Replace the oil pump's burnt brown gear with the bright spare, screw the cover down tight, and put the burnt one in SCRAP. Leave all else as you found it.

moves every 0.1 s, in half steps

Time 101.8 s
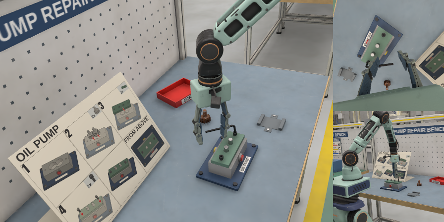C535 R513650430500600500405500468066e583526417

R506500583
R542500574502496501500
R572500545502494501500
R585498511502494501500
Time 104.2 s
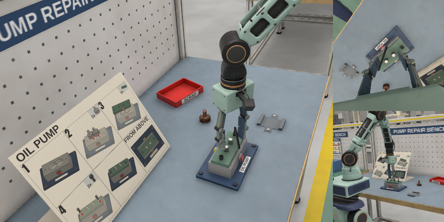C535 R528650421500600500416500446066e592520414

R419502513500496500500
R433500548500494500500
R465500575499494502500
R500500584499494502500
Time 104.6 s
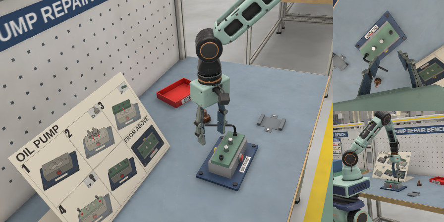C535 R514650429501600500418500442066e584528421

R540500573502494501500
R570500551502494501500
R585500511
R583498476500496500500
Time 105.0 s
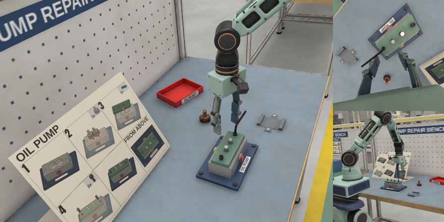C535 R529650439500600500421499439066e594526422

R561498439501494498500
R531500419501494498500
R490500416500494500500
R457500427498494499500
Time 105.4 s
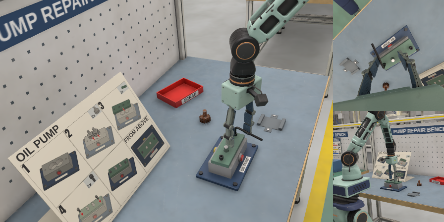C535 R532650423499600501424500435066e597519414

R428500458
R416502492498496499500
R425502531498494499500
R447500560499494502500
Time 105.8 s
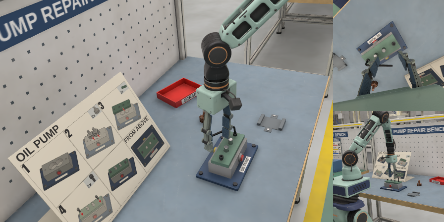C535 R518650422501600500426501433066e586525418

R484500581500494503500
R520500585502494501500
R554500564502494501500e550502518
R577500533500494500500
